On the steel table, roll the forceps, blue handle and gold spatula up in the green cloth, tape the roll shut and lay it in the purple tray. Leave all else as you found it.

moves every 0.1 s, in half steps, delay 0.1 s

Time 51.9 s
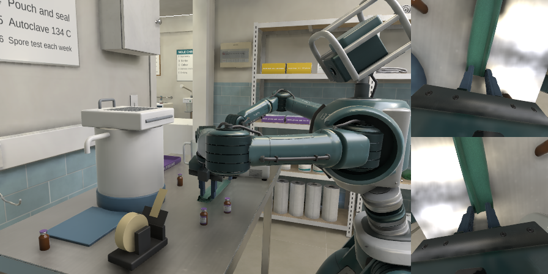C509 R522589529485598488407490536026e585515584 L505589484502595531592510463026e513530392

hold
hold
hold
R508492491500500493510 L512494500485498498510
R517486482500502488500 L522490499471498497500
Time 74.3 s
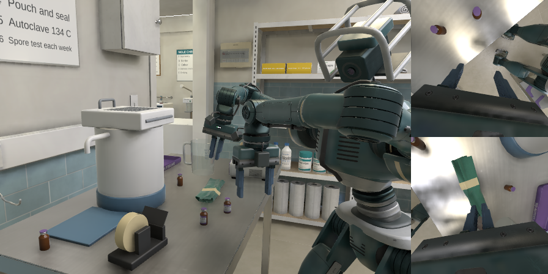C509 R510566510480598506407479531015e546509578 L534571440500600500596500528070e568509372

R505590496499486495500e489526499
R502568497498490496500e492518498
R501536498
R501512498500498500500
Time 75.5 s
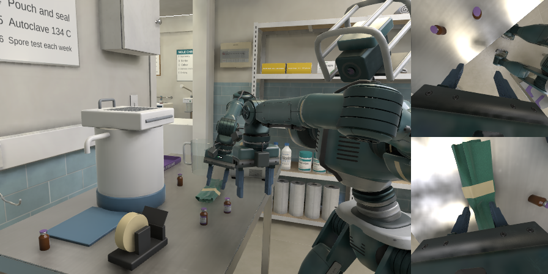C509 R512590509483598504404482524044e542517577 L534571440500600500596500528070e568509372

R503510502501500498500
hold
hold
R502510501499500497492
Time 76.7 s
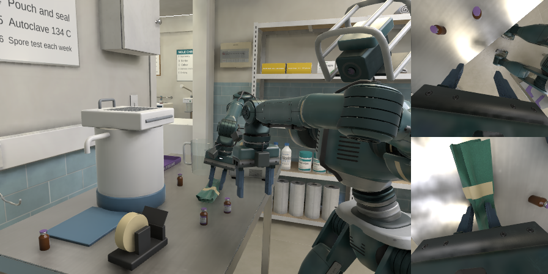C509 R511590509481598504405481524028e542518577 L534571440500600500596500528070e568509372

hold
R499508502499500497490
hold
R498508503
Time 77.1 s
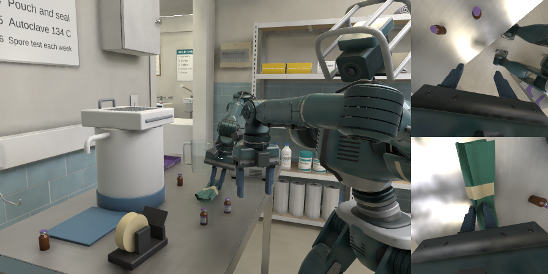C509 R512590509481598504405481523018e542518577 L535571439500600500596500528070e568509372

hold
R499508502502502497492
hold
R498510503501500498500
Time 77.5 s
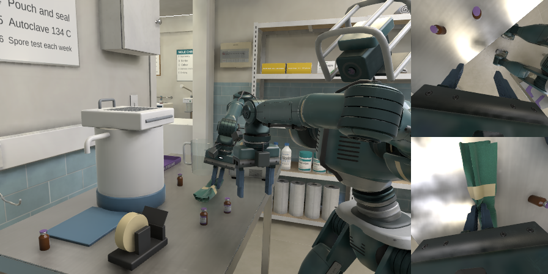C509 R511590509482598504405482524009e542518577 L535571440500600500596500528070e568509372

hold
hold
R499508502
hold
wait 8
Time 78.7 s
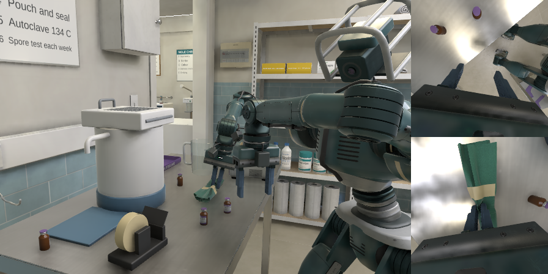C509 R511590509482598504405481524009e542518577 L534571440500600500596500528070e568509372

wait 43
R501500503
R501490503
R499484502501500498495
R498478499
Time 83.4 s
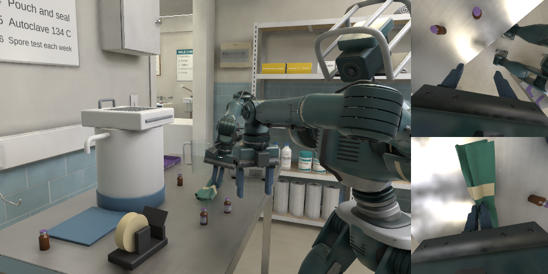C509 R511589509482598504405482524007e542518578 L534571440500600500596500528070e568509372

R499470497500500500500
R499462497e506482501
R499456497e505482499
R499452497e505482499
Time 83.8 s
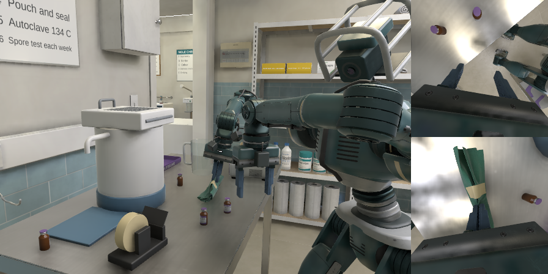C509 R511583509483598504404482524002e543515578 L534571440500600500596500528070e568509372

R498450496e506482501
R499454497e505482499
R499472497
R500490500
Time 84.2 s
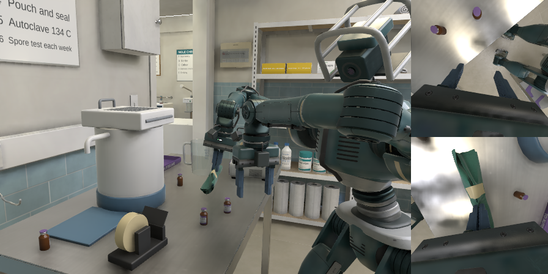C509 R511573508483598504404482524002e544512578 L534571440500600500596500528070e568509372

hold
hold
hold
hold
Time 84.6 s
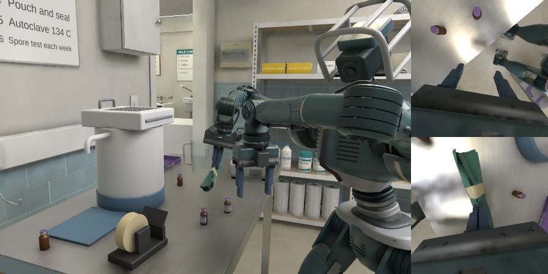C509 R511572508483598505404482524002e544511578 L534571440500600500596500528070e568509372

R500494500
R496468502500502500500
R493434505499504502500
R492410507501504503500
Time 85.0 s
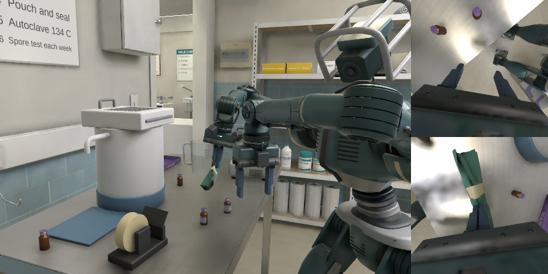C509 R511569509483598505405482524002e545511578 L534571440500600500596500528070e568509372

R491400508501504503500
R489398512501506503500e512464495
R482400520501506503500e514466496
R471408534502506504500e514474499
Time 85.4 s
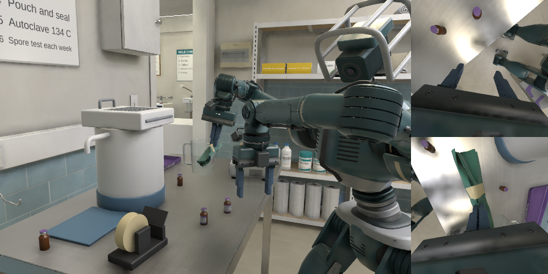C509 R508549511481598505406480528002e547505577 L534571440500600500596500528070e568509372

R457424551502506504500
R442446568502504504500
R434470582501504505500
R429488588
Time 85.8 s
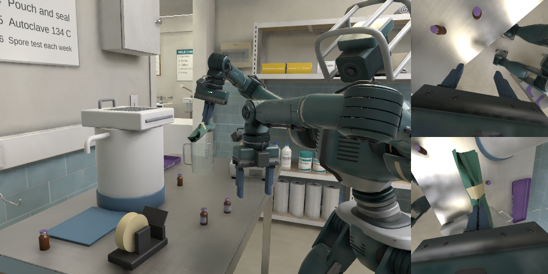C509 R500533520479598507407478531002e549502578 L534571440500600500596500528070e568509372

R428498590501504503500
R428502590502504504500e504510509
R428502590e502504504
R428498590501502505500
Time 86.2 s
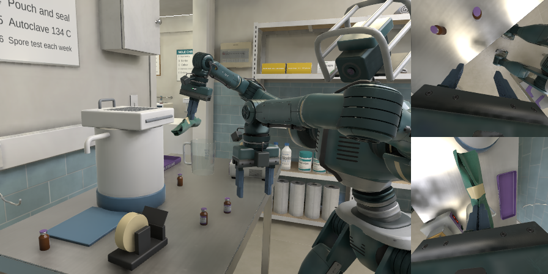C509 R485532539478597508409476533002e551506581 L534571440500600500596500528070e568509372

R426500589501504505500
R426502589
R426506589502504504500
R428516586503504506500
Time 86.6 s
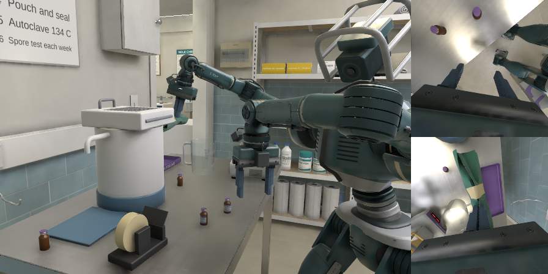C509 R470532558476597509410475535002e549506580 L534571440500600500596500528070e568509372

R429532579
R438554564502502504500
R449574549502502504500
R460588534
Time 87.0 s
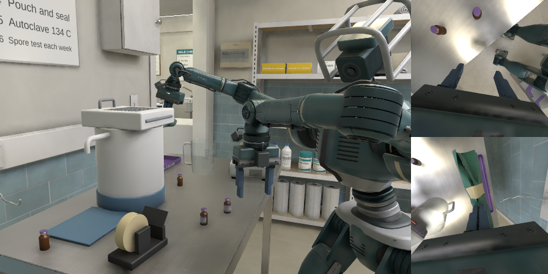C509 R456538575475596510411473537002e542508574 L534571440500600500596500528070e568509372

R468594523
R475596516501500503500e490530501
R480590511
R487578506
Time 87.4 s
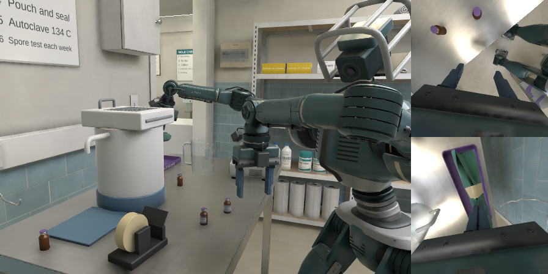C509 R449558580473596511411471536002e539515573 L534571440500600500596500528070e568509372

R494566503
R499560502
R500558500
R501548498
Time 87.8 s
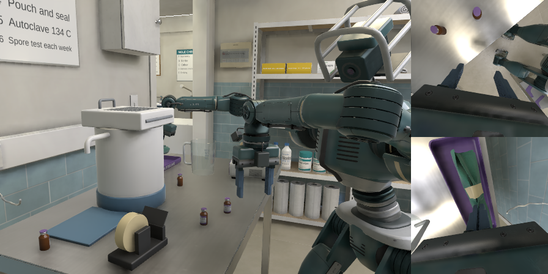C509 R448573581473596511412471537002e538520574 L534571440500600500596500528070e568509372

R504538498
R507532500
R508530498
R506532497
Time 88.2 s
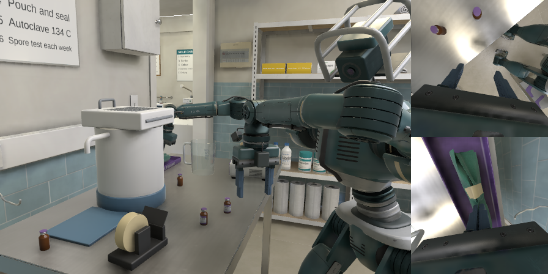C509 R448582581473596511412471536002e539524575 L534571440500600500596500528070e568509372

R505530496
R503518499
R502508501
hold
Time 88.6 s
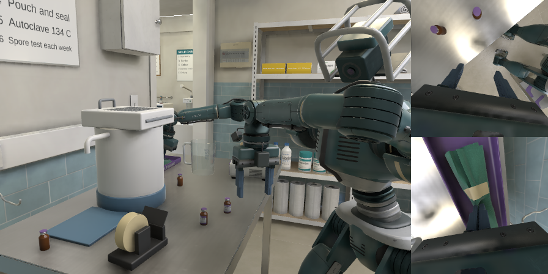C509 R449588581473596511412470536002e539526576 L534571440500600500596500528070e568509372

hold
R500500500500500500522
hold
hold
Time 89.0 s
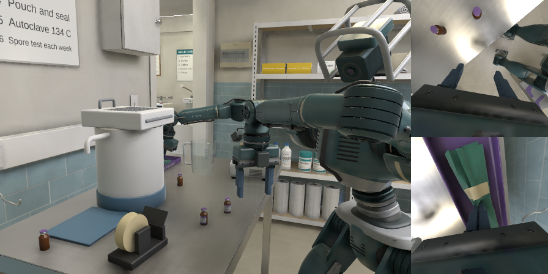C509 R449588581473596511412470536002e540526576 L534571440500600500596500528070e568509372

hold
hold
hold
hold
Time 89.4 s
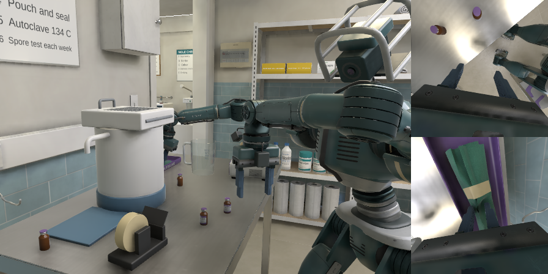C509 R449588581473596511412470536024e540526577 L534571440500600500596500528070e568509372

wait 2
R500474500
R500448500
R502434497
R507434495
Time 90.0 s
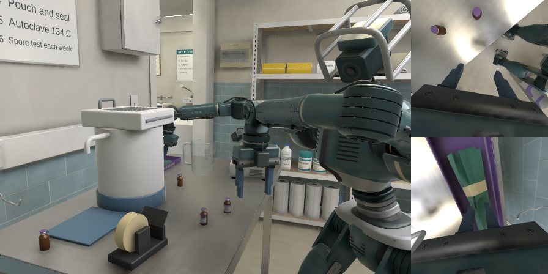C509 R449581581472596511412470536024e540524577 L534571440500600500596500528070e568509372

R525430484
R544424472e536472530
R561418461e546472536
R570414457e543482534
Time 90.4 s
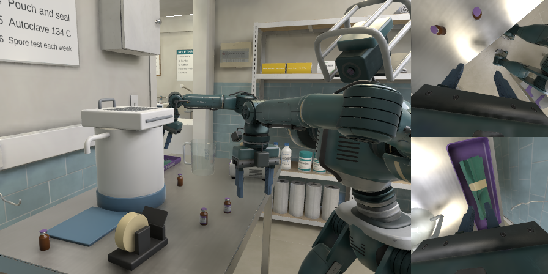C509 R456565576472595511412470536024e545519580 L534571440500600500596500528070e568509372

R575414453499500497500e543488529
R571418456e532492521
R559434462
R543452474
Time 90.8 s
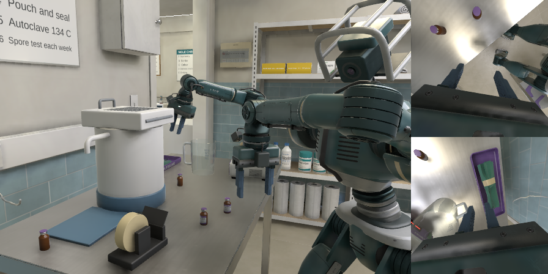C509 R471547567472595511412470536024e553516587 L534571440500600500596500528070e568509372

R522476485
R507492495
hold
hold
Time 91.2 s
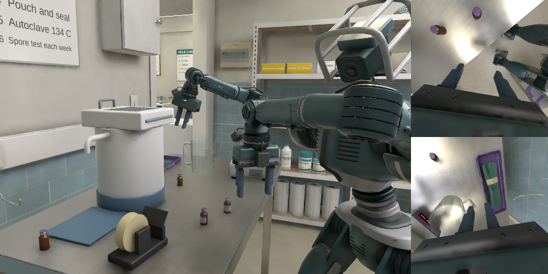C509 R475543565473596511412470537024e555516588 L534571440500600500596500528070e568509372

hold
hold
R500500500
hold
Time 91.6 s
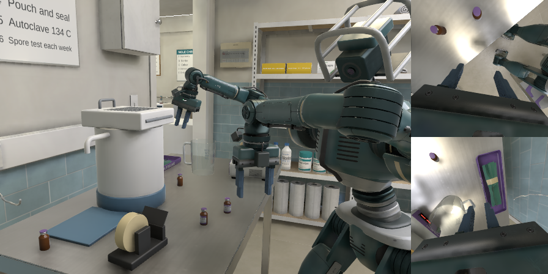C509 R475543565473596511412471537024e555515588 L534571440500600500596500528070e568509372

hold
hold
hold
hold
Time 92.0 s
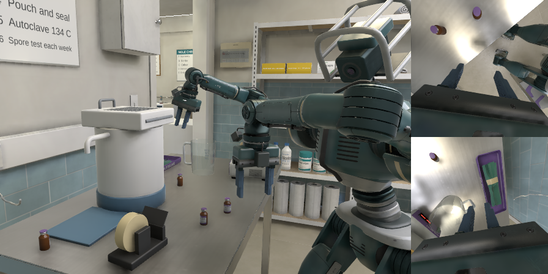C509 R475543565473596511412471537024e555515588 L534571440500600500596500528070e568509372

done
